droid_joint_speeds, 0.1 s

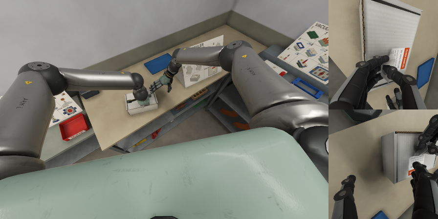R joints 82 18 -117 58 -43 28 44, 636 -80 99, -4 42 -90, -8 90 43, 126, tips 0 -76 145, 23 75 147, 0 74 147, -23 74 147. L joints 83 15 -114 93 -60 -33 -8, 565 51 104, 42 3 -91, 91 8 42, 0, tips 0 7 144, 23 4 144, 0 -5 148, -23 0 144. Torso joints 912. Base. Head -11 62. Camera 121 -12 769, 46 -9 -88, -18 -98 0

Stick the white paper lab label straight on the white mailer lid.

[-0.08, -0.16, 0.01, -0.15, 0.02, -0.01, 0.03, 0.00, 0.000, 0.000, 0.000, 0.000, 0.000, 0.000, 0.000, 0.000, 0.000, 0.000, 0.000, 0.000, -0.01, -0.08, 0.17, -0.57, -0.15, 0.91, -0.41, 1.00, 0.000, 0.000, 0.000, 0.000, 0.000, 0.000, 0.000, 0.000, 0.000, 0.000, 0.000, 0.000, -0.001, 0.000, 0.000, 0.00, 0.00, 0.00]
